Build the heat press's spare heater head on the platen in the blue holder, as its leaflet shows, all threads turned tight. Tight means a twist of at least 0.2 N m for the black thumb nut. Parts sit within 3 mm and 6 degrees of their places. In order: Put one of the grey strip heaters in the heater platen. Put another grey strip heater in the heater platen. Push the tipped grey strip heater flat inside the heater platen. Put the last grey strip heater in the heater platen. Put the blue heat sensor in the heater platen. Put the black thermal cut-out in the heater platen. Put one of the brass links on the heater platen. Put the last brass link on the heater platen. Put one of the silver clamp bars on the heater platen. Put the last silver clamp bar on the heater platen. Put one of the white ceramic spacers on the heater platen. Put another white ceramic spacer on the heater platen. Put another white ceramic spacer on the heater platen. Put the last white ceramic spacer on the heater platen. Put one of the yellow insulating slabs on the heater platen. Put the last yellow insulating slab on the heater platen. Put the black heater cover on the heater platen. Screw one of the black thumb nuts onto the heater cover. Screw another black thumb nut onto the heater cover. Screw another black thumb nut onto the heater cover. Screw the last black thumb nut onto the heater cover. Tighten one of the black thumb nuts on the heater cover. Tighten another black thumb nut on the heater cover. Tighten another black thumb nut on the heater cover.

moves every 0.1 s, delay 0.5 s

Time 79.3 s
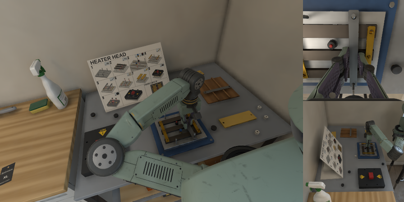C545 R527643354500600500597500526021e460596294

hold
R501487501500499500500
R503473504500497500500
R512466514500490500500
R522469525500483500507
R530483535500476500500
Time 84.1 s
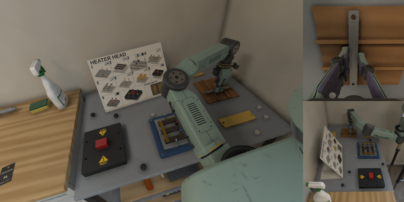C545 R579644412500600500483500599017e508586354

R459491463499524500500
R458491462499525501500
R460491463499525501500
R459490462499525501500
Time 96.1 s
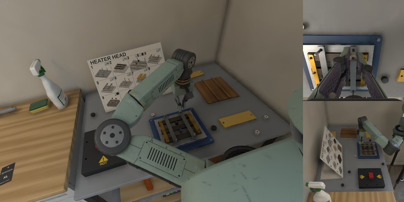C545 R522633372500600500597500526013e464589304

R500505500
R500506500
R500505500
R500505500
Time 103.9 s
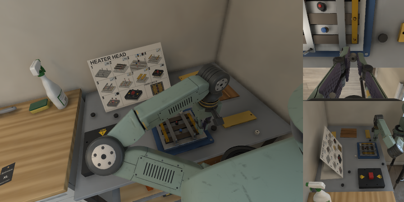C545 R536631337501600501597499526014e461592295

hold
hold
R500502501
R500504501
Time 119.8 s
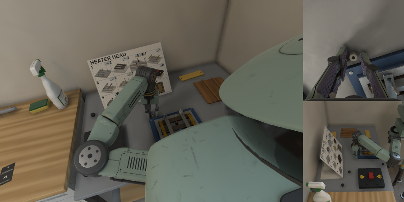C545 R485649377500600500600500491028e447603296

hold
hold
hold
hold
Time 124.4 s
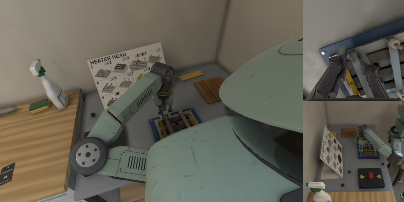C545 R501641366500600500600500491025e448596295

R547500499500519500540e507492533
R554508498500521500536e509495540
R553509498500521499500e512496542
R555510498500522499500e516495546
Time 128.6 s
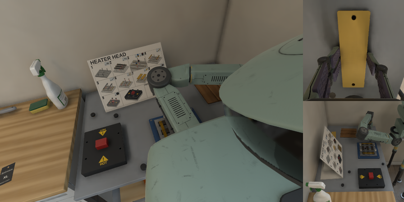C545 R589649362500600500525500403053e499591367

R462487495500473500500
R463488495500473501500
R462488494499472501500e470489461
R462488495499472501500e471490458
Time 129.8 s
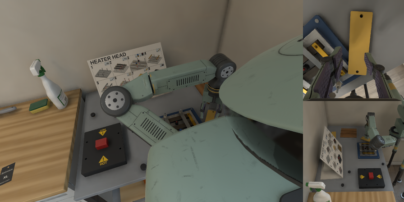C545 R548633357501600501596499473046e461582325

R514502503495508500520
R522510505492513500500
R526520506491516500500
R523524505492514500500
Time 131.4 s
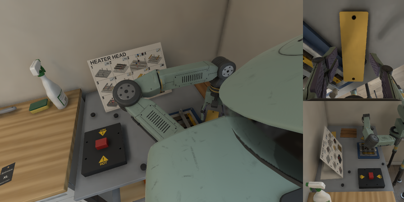C545 R556642358497599485591496459066e470586343

hold
R500500500500500500480
hold
hold
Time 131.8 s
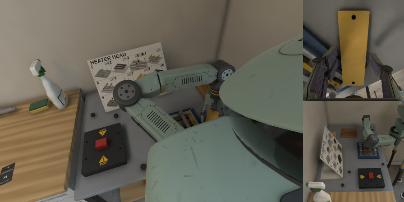C545 R556646358497599485591496459066e470586343

hold
hold
hold
hold
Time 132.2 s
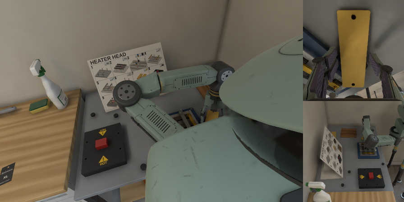C545 R556646358497599485591496459062e470586343

hold
R495488499501497500500
R489476498502492500500
R477471496503485500500
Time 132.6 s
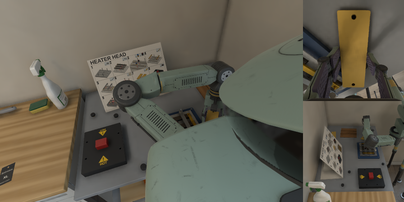C545 R556646358497599485591496459053e470587343

R467473495504478500500
R461476494505474500500e475491442
R460481494506473501500
R462487494505474502500
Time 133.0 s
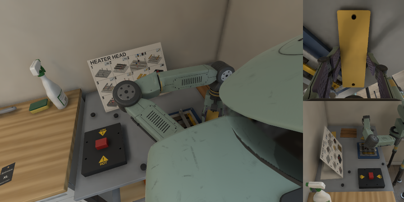C545 R554643358498599486592496462053e468585340

R466493494504477503500
R474502496503483502500
R484509498502489502500
R493508499
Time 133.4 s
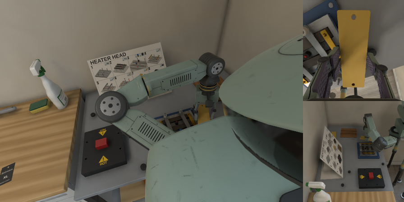C545 R540632356502600493600497493053e458581317

R498503500
hold
hold
R500501500
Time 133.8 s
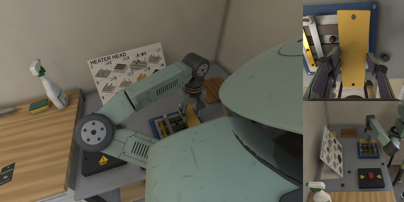C545 R528630354501600499598499521053e454582304

R500503500
R500505500e499499497
R500506500
R500505500
R500505500
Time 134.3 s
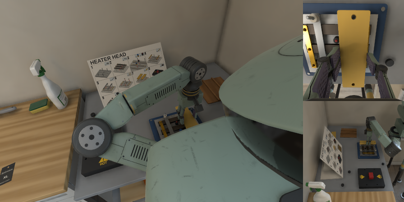C545 R526632354500600500597500526053e453583302

R500506500
R500506500
R500505500
R500505500
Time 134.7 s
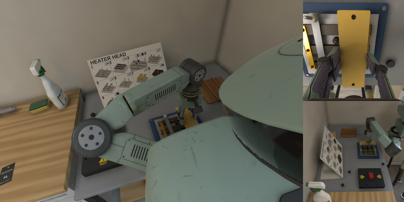C545 R526634354500600500597500526053e453583302

R500504500
R500502500
R500502500500500500510
hold
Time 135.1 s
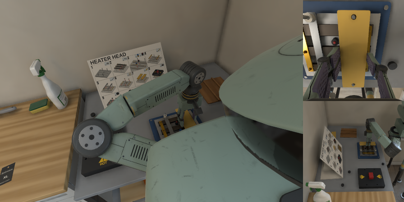C545 R526637354500600500597500526053e453584302

hold
hold
hold
hold
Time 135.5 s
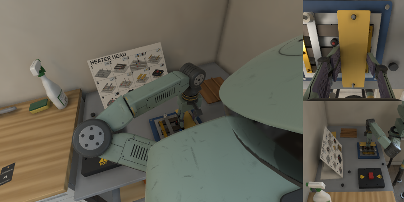C545 R526638354500600500597500526053e453584302

R500486504500498500500
R502473511500495500503
R506473527500488500500e508491526
R510484542500481500500e512493541
R512495552500478500500e513500549
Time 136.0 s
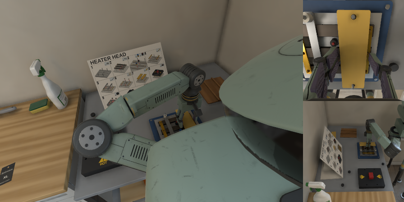C545 R526638354500600500597500526063e453584302

R512503553501477500500e516501547
R512507554501476500500e516508547
R512508554501476500500e519505543
R512508555501476500500e522500539
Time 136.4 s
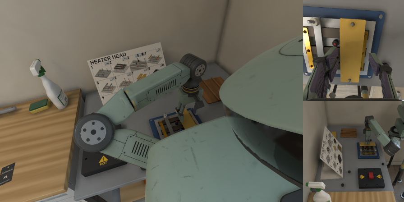C545 R528629362500600500593500538066e457580312

R511507554501476500500e522505538
R512507554501476500500e523513540
R512509555501476500500e527511538
R512509555502476501500
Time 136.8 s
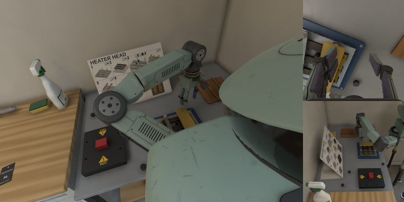C545 R534630384500600499574500567066e464582332

R512507553502476501500
R512507555502475500500
R512508555501476500500
R512508555501476500500
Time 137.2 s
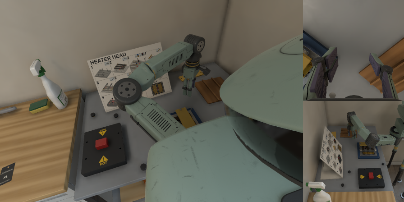C545 R538633404500600499551501586066e472584344

R512508554502476500500
R511509550502478501500
R510509546502480501500
R508511535502485501500
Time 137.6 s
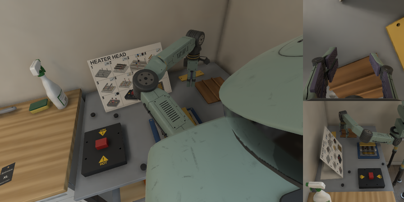C545 R544636427500600499517501598066e487586358

R505511524502490500500
R502507513502495500500
hold
hold
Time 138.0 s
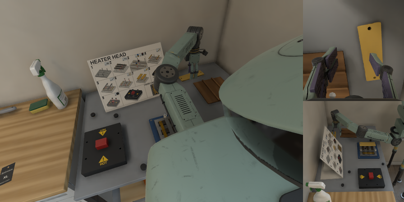C545 R550640452500600498480501598066e514592373

hold
R500507500
R500513500
R499515500
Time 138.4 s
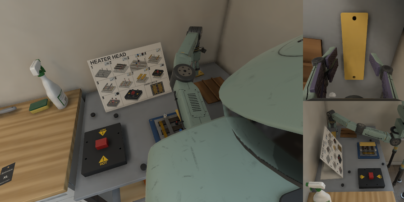C545 R552643460500600500467500594066e522596376

R500513500500499500500
R500508500
hold
hold
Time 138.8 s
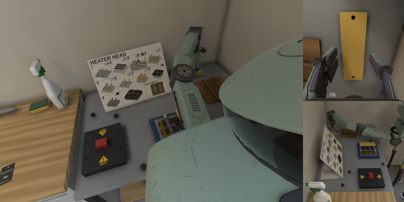C545 R552645460500600500467500595066e521596376

R500500500500500500480
hold
hold
hold
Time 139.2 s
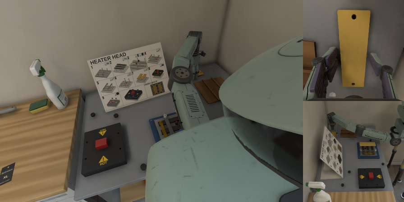C545 R552650460500600500467500594066e520598376

hold
hold
R500500500500500500492
hold
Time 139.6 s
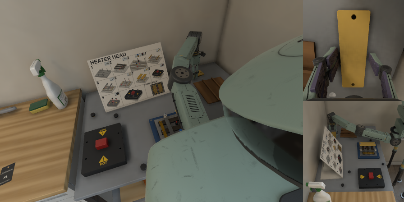C545 R552650460500600500467500594061e520598376

hold
hold
hold
R496493491500497500500e487489495
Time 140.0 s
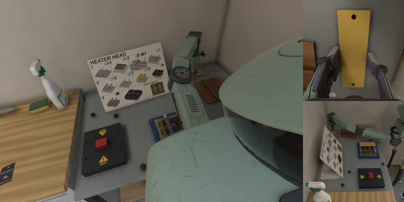C545 R552650460500600500467500594053e520598376

R492485480500493500500
R486482467500487500500
R483484456499483499500
R481487451499482499500
R481488450499482499500e453486469
R481489451498481500500e458493470
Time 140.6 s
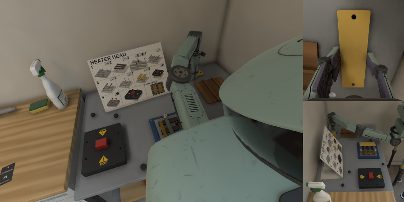C545 R550647457499600501462499593053e514594374

R481489451498481500500e461499471
R481488450498481500500e463501469
R481488451499482499500e467496466
R481489451499481499500e470492462
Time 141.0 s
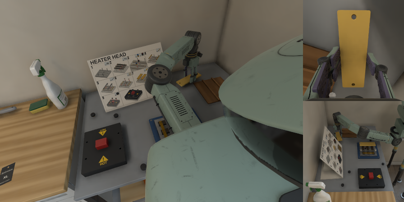C545 R542641437500600502440498580053e492585361

R481489450499481500500e471501464
R481489451498481500500e474503465
R481489451498481500500e477496460
R481488451499481500500
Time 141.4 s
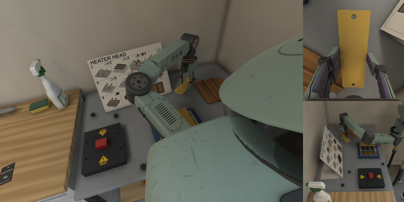C545 R535637419500600501423499563053e479585352

R481488451499481500500
R481488451499481499500
R481488450499481499500
R481489451498482500500
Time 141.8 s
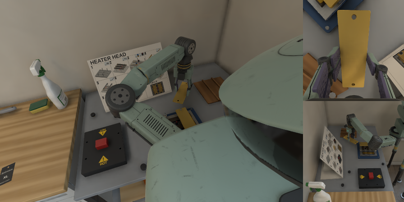C545 R525632396500600501407499536053e463583331

R481490451498481500500
R482493453499482500500
R483497455499483500500
R487505466499487500500
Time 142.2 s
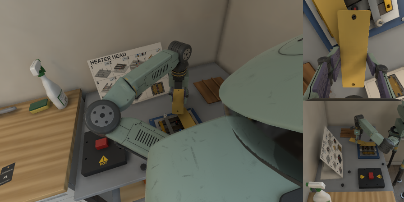C545 R517627375500600501400500509053e456580309

R491512477499491500500
R495518488499495500500
R497519494
R499512498500499500500
